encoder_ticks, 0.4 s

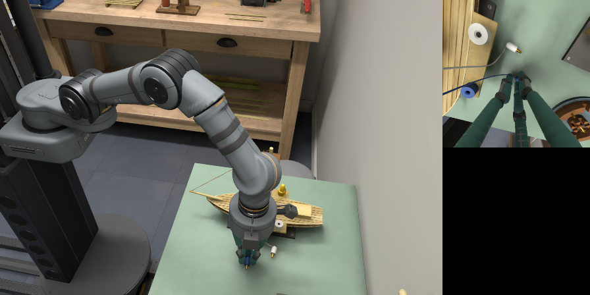R joints 14 6 56 80 -14 51 81, 625 -197 14, -1 0 -100, 91 -42 -1, 15. Torso joints 706. Base. Camera 650 -666 801, -14 73 -67, 98 19 0
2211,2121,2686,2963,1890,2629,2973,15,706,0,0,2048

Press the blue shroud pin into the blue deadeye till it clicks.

2223,2121,2678,2963,1920,2640,2942,8,706,0,0,2048
